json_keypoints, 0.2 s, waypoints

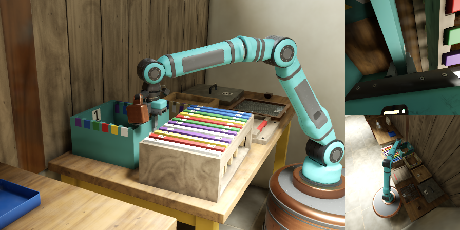R 853 415 107, -1 0 -100, -93 36 1, 18. Camera 673 1708 609, 7 -94 -32, -100 -9 3
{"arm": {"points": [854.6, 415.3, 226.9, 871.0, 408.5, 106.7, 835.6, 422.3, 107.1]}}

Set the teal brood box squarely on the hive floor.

{"arm": {"points": [843.5, 408.5, 315.4, 852.7, 404.5, 195.4, 834.1, 411.9, 195.4]}}
